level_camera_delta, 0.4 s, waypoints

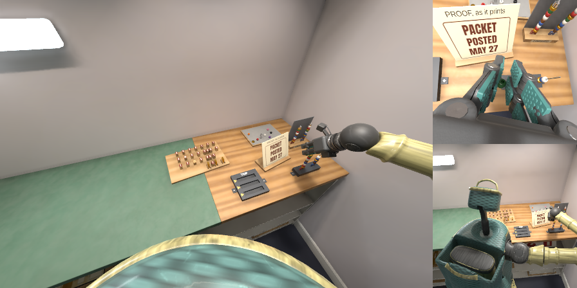R 421 471 471, -4 81 59, 100 2 5, 14. Base. Camera 670, 0 68 73, 100 0 0

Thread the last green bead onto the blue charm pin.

R452560478521488502498 B500500500
